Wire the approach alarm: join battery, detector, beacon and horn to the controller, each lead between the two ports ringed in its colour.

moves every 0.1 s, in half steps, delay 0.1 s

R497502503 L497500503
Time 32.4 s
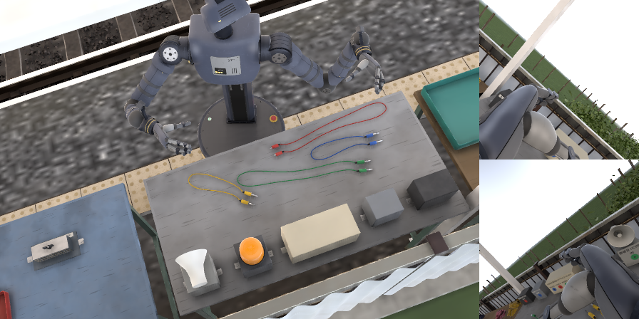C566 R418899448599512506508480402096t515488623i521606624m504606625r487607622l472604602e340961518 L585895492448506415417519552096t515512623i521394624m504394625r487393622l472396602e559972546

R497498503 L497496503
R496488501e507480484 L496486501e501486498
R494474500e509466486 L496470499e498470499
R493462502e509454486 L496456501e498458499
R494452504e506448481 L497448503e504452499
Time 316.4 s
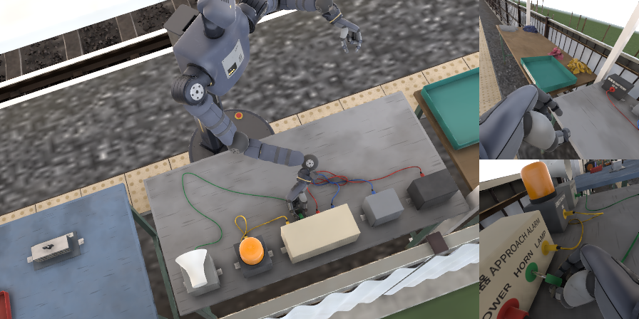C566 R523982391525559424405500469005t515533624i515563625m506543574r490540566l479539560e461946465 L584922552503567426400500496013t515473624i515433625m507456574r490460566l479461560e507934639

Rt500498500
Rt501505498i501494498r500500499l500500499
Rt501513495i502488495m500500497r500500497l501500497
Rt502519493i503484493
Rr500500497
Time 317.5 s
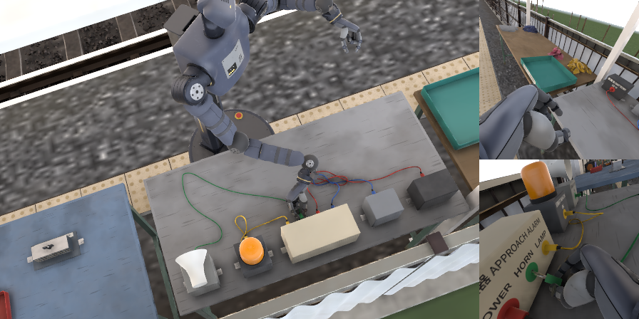C566 R523982391525559423405500469002t515535623i516559625m506544568r491540560l479539554e461946465 L584922552503567426400500496013t515473624i515433625m507456574r490460566l479461560e507934639

hold
R499496504504500501500m500500497r499501498
R499494504510500503500
R499488504517500506500m500501498r499501499l500501499
R498484506525500508500
R499482504530500510500
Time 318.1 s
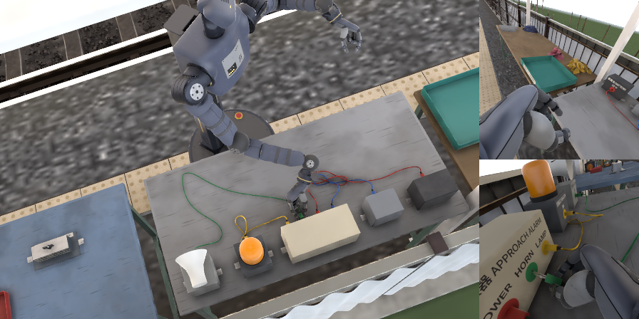C566 R523981392524565428405500469002t515535623i516559625m506544564r490541557l479541552e462946464 L584922552503567426400500496013t515473624i515433625m507456574r490460566l479461560e507934639

R499482504532500511500r500502499l500501499
R499482502532500511500
R500482500530500512500
R500484500526500511500
R500488500523500507500
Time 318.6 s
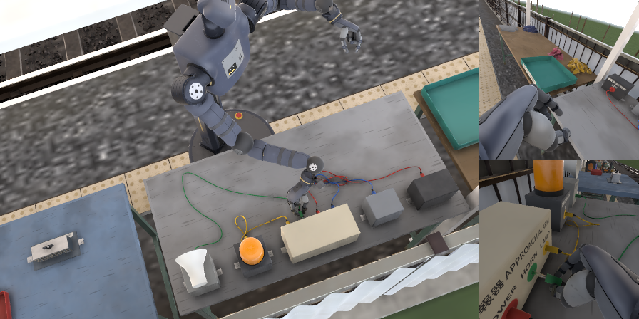C566 R523977392516585450405500469002t515535623i516559625m506545563r490543556l478542551e467941461 L584922552503567426400500496013t515473624i515433625m507456574r490460566l479461560e507934639

R499492502515500505500
R497494501510500503500
hold
hold
R499498504
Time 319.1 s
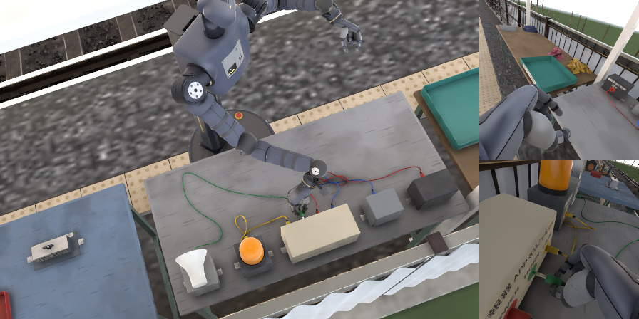C566 R523976392513592462405500469002t515535623i516559625m506545563r490543556l478542551e470937459 L584922552503567426400500496013t515473624i515433625m507456574r490460566l479461560e507934639

hold
Rt502520493i503481493
R499500502t503525490i504476489
R500500500
R501500498t503525489i505474488
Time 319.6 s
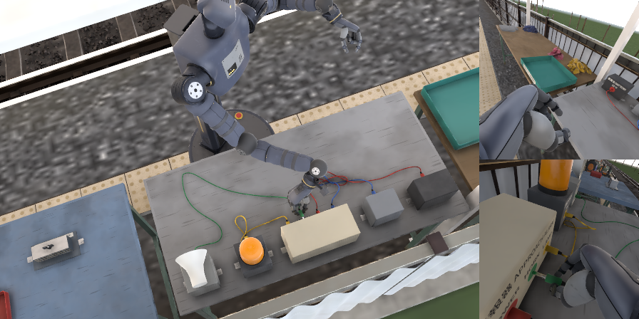C566 R523975392513591462405500469001t515535623i516559625m506545563r490543556l478542551e470937459 L584922552503567426400500496013t515473624i515433625m507456574r490460566l479461560e507934639

R501500498
R501500498
R499500497
R499500497
R501500498
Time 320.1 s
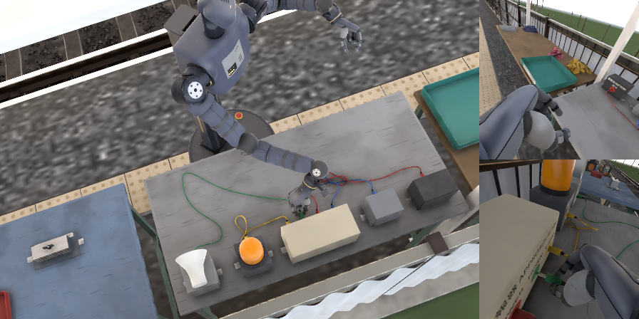C566 R524976391513591462405500469001t516536623i516559625m506545563r490543556l478542551e471936458 L584922552503567426400500496013t515473624i515433625m507456574r490460566l479461560e507934639

R501500496
R501498496
R500498494
R502500492
R502500492
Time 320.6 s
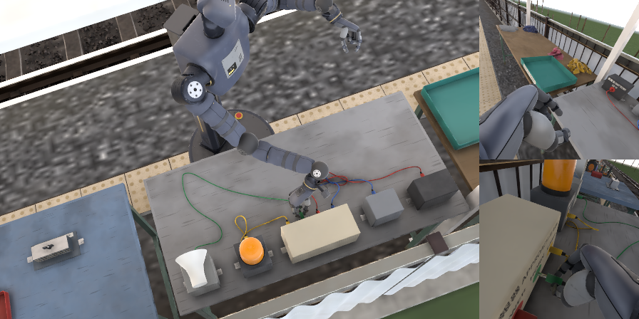C566 R524976390512592462405500469001t515536623i516559625m506545563r490543556l478542551e471935457 L584922552503567426400500496013t515473624i515433625m507456574r490460566l479461560e507934639

R502500492
R501500492
R501500492498500499500
hold
R501500498
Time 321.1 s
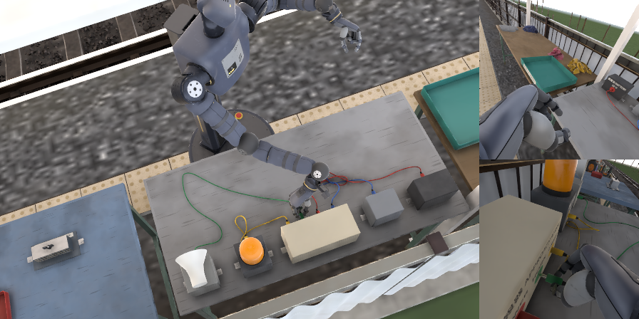C566 R524976389512592462405500469001t514536623i516559625m506545563r490543556l478542551e472934457 L584922553503567426400500496013t515473624i515433625m507456574r490460566l479461560e507934639

hold
Rt504519493i504479492
R499500502t501507498i501493498
R499498504500500500500t500499500i500501500
R499500504t499498500i499502500
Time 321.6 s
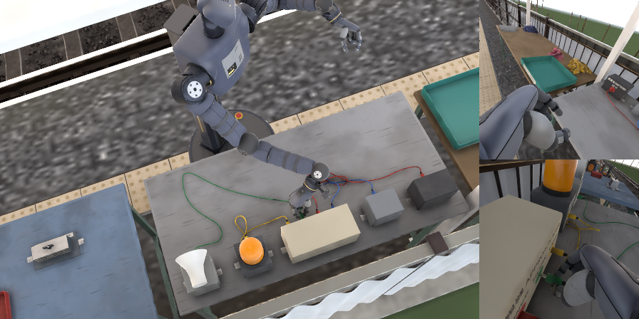C566 R524976389512592462405500469001t515536623i517560626m506545563r490543556l478542551e472934457 L584922552503567426400500496013t515473624i515433625m507456574r490460566l479461560e507934639

R498500506498500499500t499497500i499503500
R494500513489498496500t500497500i500503500
R491502520481498494500t500497500
R490504524473500493500t500497500m500500503r500498504l500498503
R492502525469500492500i499501500m500499504r500499503
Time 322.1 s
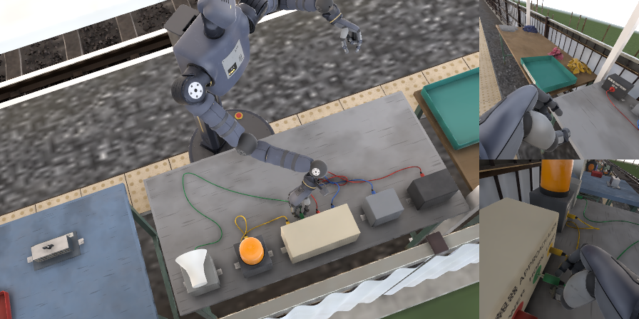C566 R524976390514589457405500469007t514532624i516564626m506545563r490543556l478542551e469938459 L585922552503567426400500496013t515473624i515433625m507456574r490460566l479461560e507934639

R493504523473500491500t500498501m500499508r500498507l501498506e472522503
R494504519479500493500t501498501
R496502511485500495500r500500504
R498502508m500500502r500500502l500500502
R498500506496500499500m500500502r500500502l500500502
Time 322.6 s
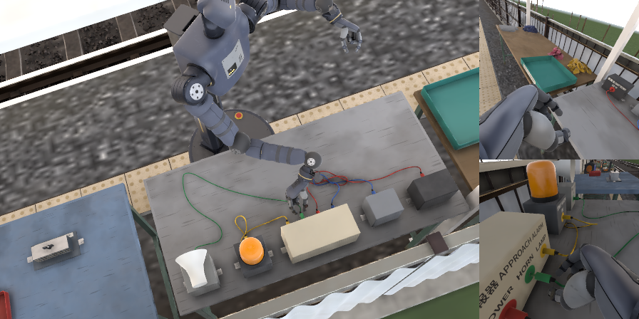C566 R522976394520576438405500469011t515528624i515566626m506543571r490541563l479539557e463945463 L584922552503567426400500496013t515473624i515433625m507456574r490460566l479461560e507934639

Rm500500502
Rm500500502r500500502
Rr500499501l500500501
Rt500505500i501495500m500501501
R499498502t500506500i501494500
R500498500i501494500
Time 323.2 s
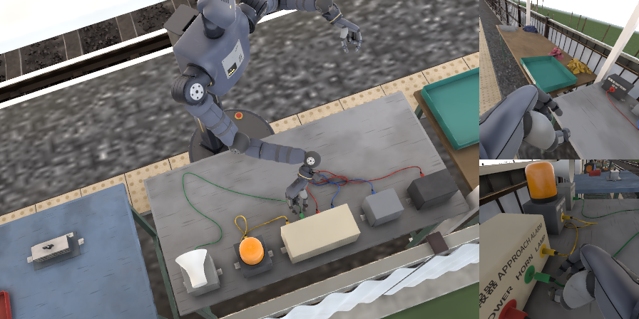C566 R522976395521574437405500469010t515529625i515565626m506543573r490540566l478539559e462945464 L584922552503567426400500496013t515473624i515433625m507456574r490460566l479461560e507934639

Rt500505500i501494500m500500501l501500500
R498500499t500505500i500494500
Rt500505500i500494500
Rt500505500i501493500
Rt500506499i500499499
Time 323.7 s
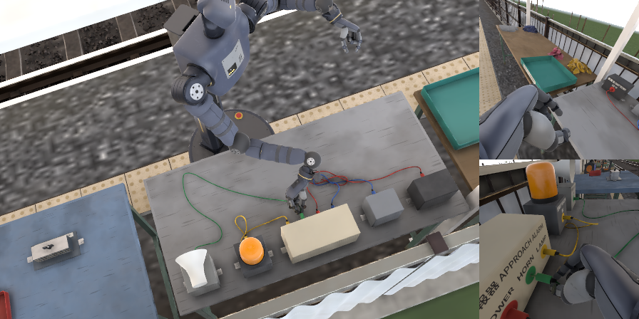C566 R522976394521575437405500469000t515536625i516556626m506544574r490540566l479539559e462945463 L584922552503567426400500496013t515473624i515433625m507456574r490460566l479461560e507934639

Rt500507499i500499499
R500500500t501507498i501492498
R503500497t502515495i503484495m500500497r500501498l500500498
R506500489t502522492i504477491r500500497
R508500482t503524490i505475489m500500497l501500497
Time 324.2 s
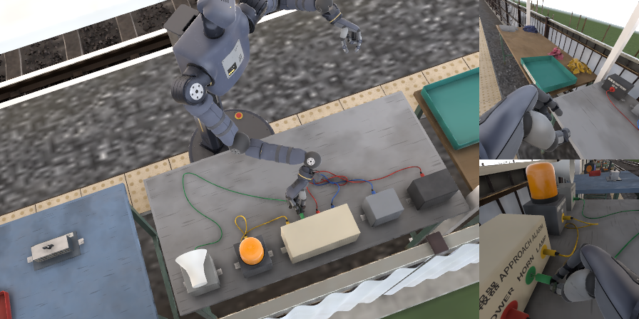C566 R522976394520575437405500469000t514537625i516554626m506544574r490540566l479539559e463945463 L584922552503567426400500496013t515473624i515433625m507456574r490460566l479461560e507934639

R508500475i504475489m500500497r500500497
R510502470m500500497r500500497l501500498
R511504466m500500497r500500497l500500498
R513506460m500500497r500500497l500500498
R511510461
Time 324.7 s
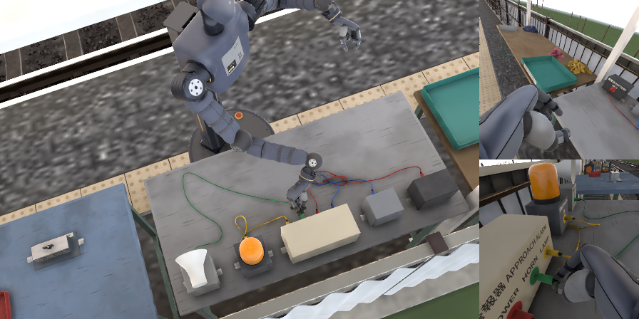C566 R523975392520575436405500470000t512540624i516556627m506544569r490540561l479540555e465942461 L584922555503566425400500496013t515473624i515433625m507456574r490460566l479461560e509934639

Rt506522492m500500497r500501497l500501498
hold
Rm500500497l500501498
R507510471
Rm500501498r499501499l500501499
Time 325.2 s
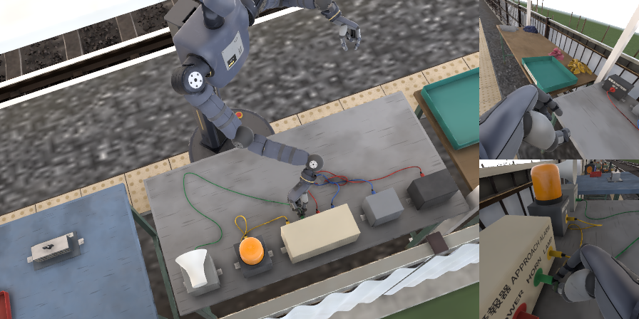C566 R524975390520575436405500470000t511540624i516556627m506544565r490541558l479541553e467939458 L584922555503566425400500496013t515473624i515433625m507456574r490460566l479461560e512933637

hold
hold
R507506484r500502499l500501499
R506504489
R504502493
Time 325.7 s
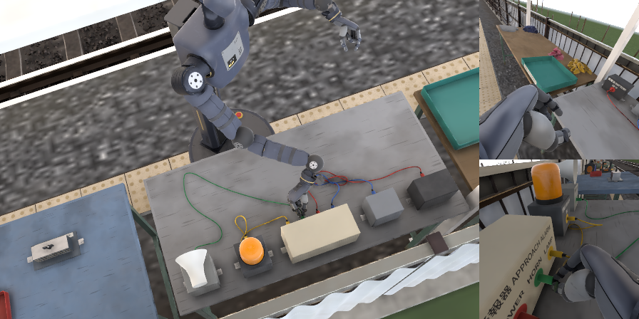C566 R524975390520575437405500470000t511539625i516555627m506545563r490542557l478542551e467940458 L584922554503566425400500496013t515473624i515433625m507456574r490460566l479461560e513933637

R503500497
R503500499
R501498503
R501496504
R500496506
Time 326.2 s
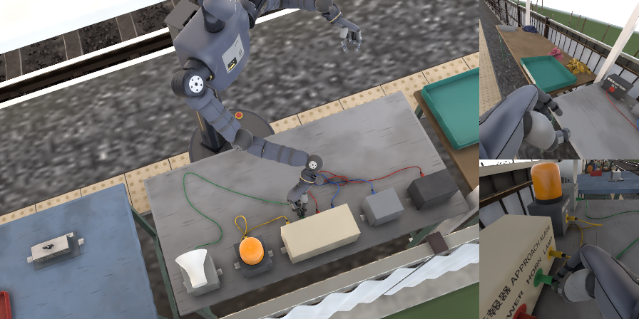C566 R524975390520575437405500469000t512539625i516555626m506545563r490543556l478542551e465941459 L584922552503567426400500497013t515473624i515433625m507456574r490460566l479461560e512934637

R499496510
R498494512
R499494515
R499494516
hold
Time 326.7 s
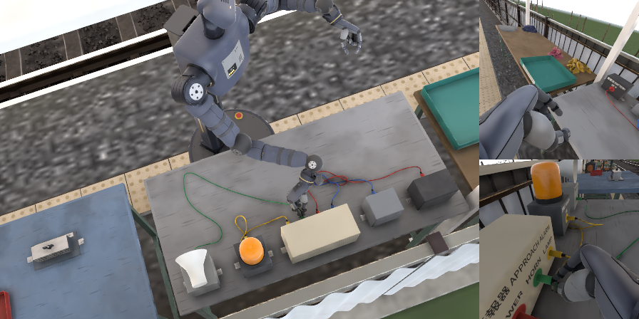C566 R523975390521575437405500469000t513539625i516554626m506545563r490543556l478542551e464943462 L584922551503567426400500496013t515473624i515433625m507456574r490460566l479461560e508934639

hold
hold
hold
hold
hold
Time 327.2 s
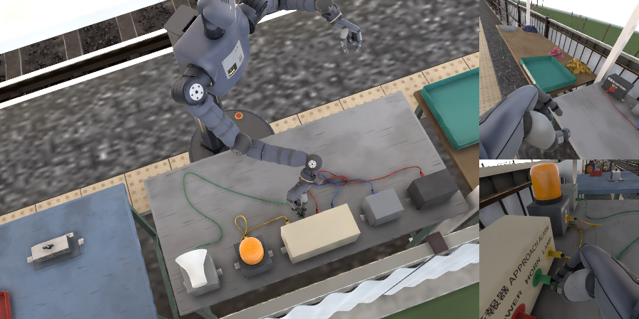C566 R523975391520574436405500469000t514539625i516555626m506545563r490543556l478542551e464943462 L585922552503567426400500496013t515473624i515433625m507456574r490460566l479461560e507934639

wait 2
Rt503518493i504480492m500500501r500500501l501499501
Rt502503497i501496497m500499505r500500503l501498503
Rt501488499i499514500m500499509r500499505l501499505
Rt501484499i499518499m500500507r500498505l500498505
R499496510t499483500i499519499m500500505r500499504l500499503
Rt500491500i500509499m500499503
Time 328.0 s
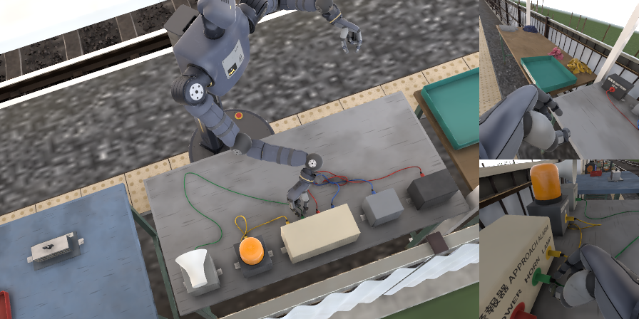C566 R524975392521574437405500469009t515530624i516564626m506544571r490542561l479540555e464943462 L584922552503567426400500496013t515473624i515433625m507456574r490460566l479461560e507934639

Rt500497500i500502500m500500502r500500502l500500502
Rm500500502r500500502
Rr500500502
Rl501500501
R498498506r500499501l501500501
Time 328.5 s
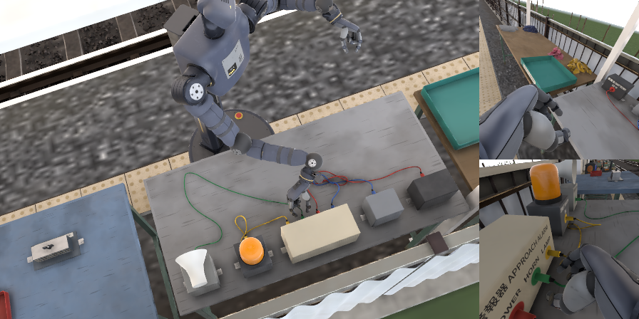C566 R524975392521575437405500469022t515521624i515573625m506544574r490541564l478540558e464944462 L584922552503567426400500496013t515473624i515433625m507456574r490460566l479461560e507934639

Rr500499501
R496490511
R493472523
R488450536r500500501
R484428549496500499500
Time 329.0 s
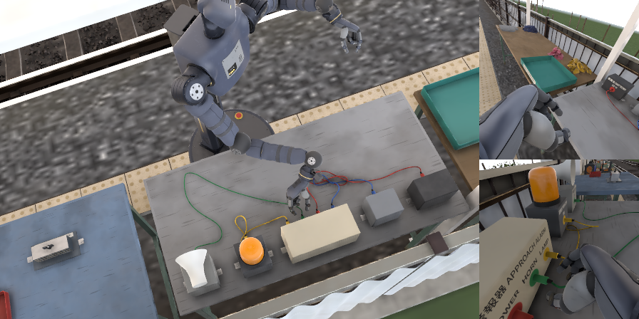C566 R523973393521575437405500469022t515521624i515572625m506544574r490540565l479540559e463945463 L584922552503567426400500496013t515473624i515433625m507456574r490460566l479461560e507934639

R481416559492500498500
R483414560486500498500e491510514
R486428550484500497500e498510527
R489448539482500496500e498508525
R492470525487500496500e496506511
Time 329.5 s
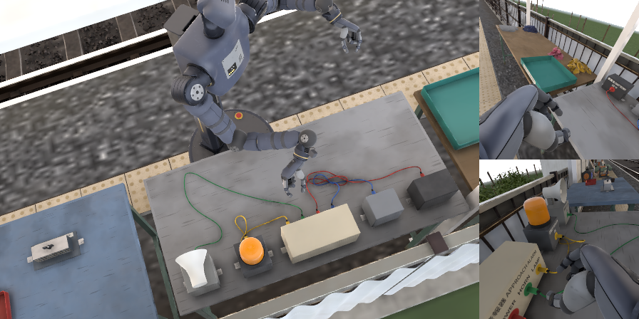C566 R519953406523570432405500468022t515521624i515572625m506544574r490540566l479540559e460948469 L584922552503567426400500496013t515473624i515433625m507456574r490460566l479461560e507934639

hold
hold
hold
hold
hold
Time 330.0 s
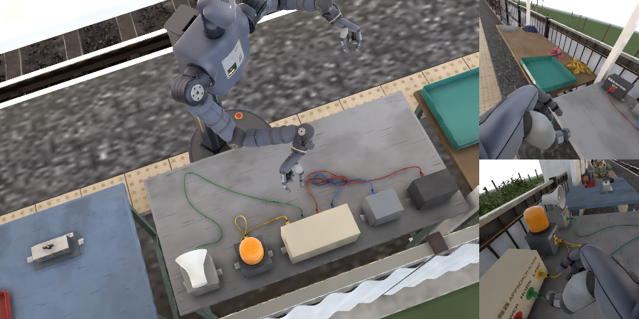C566 R518947410524565428405500468022t515521624i515572625m506544574r490540566l479540559e460949472 L584922552503567426400500496013t515473624i515433625m507456574r490460566l479461560e508934639

hold
hold
hold
hold
hold
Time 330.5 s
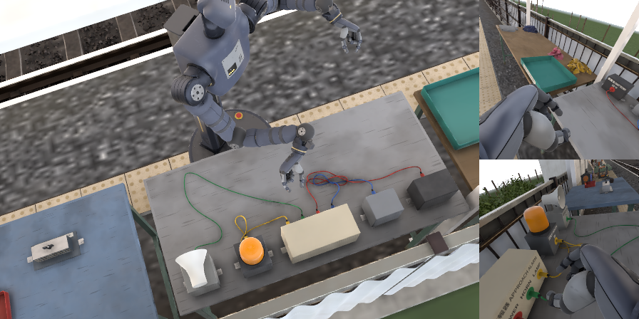C566 R518947410524564428405500468022t515521624i515572625m506544574r490540566l479540559e460949472 L584922552503567426400500496013t515473624i515433625m507456574r490460566l479461560e508934639

hold
hold
hold
hold
hold
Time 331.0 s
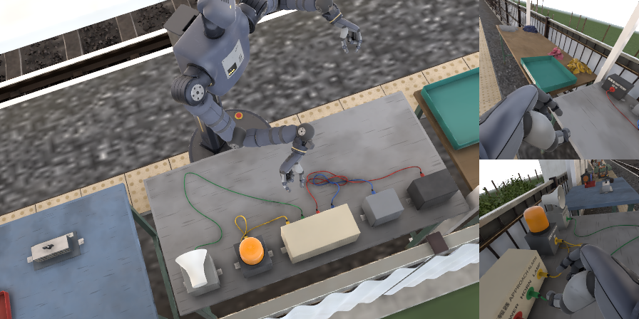C566 R518947410524564428405500468022t515521624i515572625m506544574r490540566l479540559e460949472 L584922552503567426400500496013t515473624i515433625m507456574r490460566l479461560e508934639

done
